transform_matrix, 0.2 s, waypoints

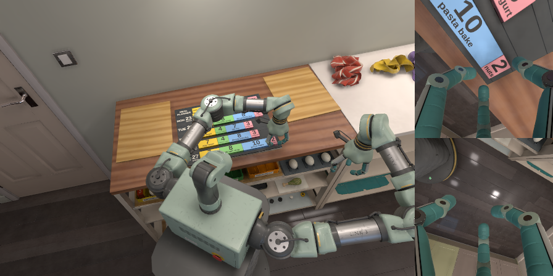R 428 -357 165, 0 0 -100, 56 -83 0, 48, tips 0 -54 147, 18 11 147, -19 10 147. L 516 -54 56, 0 2 -100, 81 59 1, 49, tips 0 54 147, 18 -11 147, -18 -11 147. Base. Camera -220 -212 1041, 50 36 -79, 48 -87 -10
right matrix: 0.825 0.565 0.001 0.428 0.565 -0.825 0.002 -0.357 0.002 -0.002 -1.000 0.165; gripper: 0.048; thumb: 0.000 -0.054 0.147; index: 0.018 0.011 0.147; middle: -0.019 0.010 0.147
left matrix: -0.586 0.810 0.002 0.516 0.810 0.586 0.020 -0.054 0.015 0.013 -1.000 0.056; gripper: 0.049; thumb: 0.000 0.054 0.147; index: 0.018 -0.011 0.147; middle: -0.018 -0.011 0.147
base: 0.000 0.000 0.000

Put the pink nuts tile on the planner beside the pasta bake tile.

right matrix: 0.825 0.565 0.001 0.428 0.565 -0.825 0.002 -0.357 0.002 -0.001 -1.000 0.166; middle: -0.018 0.010 0.147
left matrix: -0.586 0.810 0.001 0.508 0.810 0.586 0.020 -0.036 0.016 0.012 -1.000 0.074; gripper: 0.048; index: 0.019 -0.011 0.147; middle: -0.019 -0.011 0.146
